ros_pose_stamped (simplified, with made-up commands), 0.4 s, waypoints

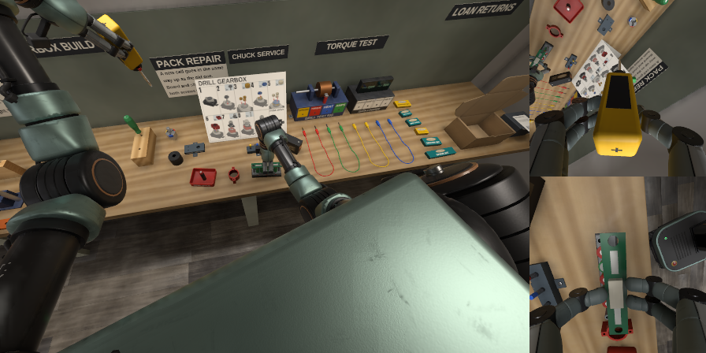R 522 -246 99, 0 0 -100, -92 39 0, 20, tips 0 -20 130, 12 16 131, -12 16 131. L 702 55 585, 47 -41 -78, 86 39 32, 36, tips 0 27 145, 12 -26 146, -12 -26 146. Base. Camera 115 -30 819, 44 -22 -87, -45 -89 0
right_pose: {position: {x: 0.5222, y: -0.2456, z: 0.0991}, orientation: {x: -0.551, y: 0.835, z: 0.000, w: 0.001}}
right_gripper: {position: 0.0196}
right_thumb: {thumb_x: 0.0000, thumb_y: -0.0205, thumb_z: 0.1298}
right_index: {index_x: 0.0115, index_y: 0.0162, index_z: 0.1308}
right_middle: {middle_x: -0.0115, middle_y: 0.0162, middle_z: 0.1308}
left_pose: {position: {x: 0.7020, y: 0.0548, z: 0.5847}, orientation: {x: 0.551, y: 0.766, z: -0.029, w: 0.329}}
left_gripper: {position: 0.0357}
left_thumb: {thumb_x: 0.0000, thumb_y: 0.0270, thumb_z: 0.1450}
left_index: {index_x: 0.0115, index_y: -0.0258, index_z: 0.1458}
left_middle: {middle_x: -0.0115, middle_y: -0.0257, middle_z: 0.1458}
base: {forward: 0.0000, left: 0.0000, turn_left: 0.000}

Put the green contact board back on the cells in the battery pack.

right_pose: {position: {x: 0.5364, y: -0.2527, z: 0.0860}, orientation: {x: -0.551, y: 0.834, z: -0.004, w: -0.003}}
right_gripper: {position: 0.0051}
right_thumb: {thumb_x: 0.0000, thumb_y: -0.0144, thumb_z: 0.1267}
right_index: {index_x: 0.0115, index_y: 0.0102, index_z: 0.1278}
right_middle: {middle_x: -0.0115, middle_y: 0.0102, middle_z: 0.1278}
left_pose: {position: {x: 0.7025, y: 0.0551, z: 0.5853}, orientation: {x: 0.551, y: 0.766, z: -0.029, w: 0.330}}
left_gripper: {position: 0.0209}
left_thumb: {thumb_x: 0.0000, thumb_y: 0.0002, thumb_z: 0.1341}
left_index: {index_x: 0.0115, index_y: -0.0048, index_z: 0.1390}
left_middle: {middle_x: -0.0115, middle_y: -0.0039, middle_z: 0.1380}
base: {forward: 0.0004, left: 0.0000, turn_left: 0.000}
